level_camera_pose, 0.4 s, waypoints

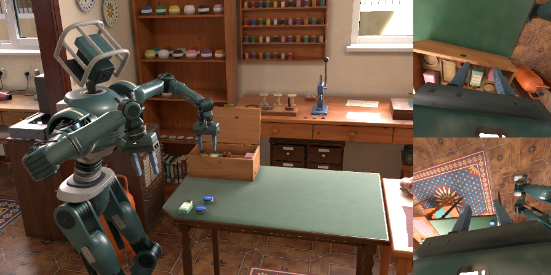R -220 608 1362, 17 98 -4, -95 18 26, 49. L -33 801 2030, 1 100 0, -96 1 29, 55. Base. Camera 1740, -2 35 94, 100 5 0
R445652591517598496405518526049 L492700758501600500404501529055 B500500500

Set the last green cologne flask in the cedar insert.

L479707720501600500405501532055
